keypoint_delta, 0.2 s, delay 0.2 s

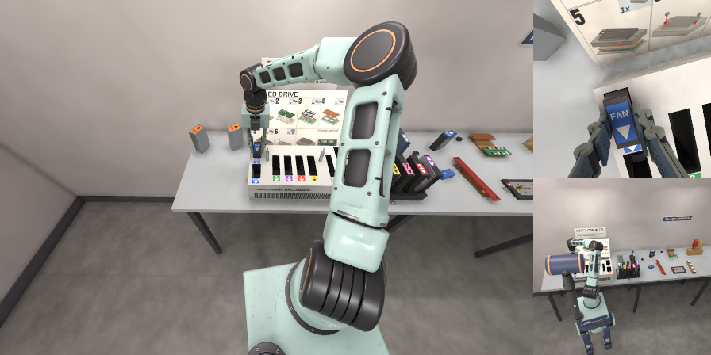R -39 550 577, -1 100 0, 100 1 -2, 29. Base. Head -9 53. Camera 689, 0 79 61, 100 0 0

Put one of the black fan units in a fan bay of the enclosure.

R499500500485500500516501500 B500500500
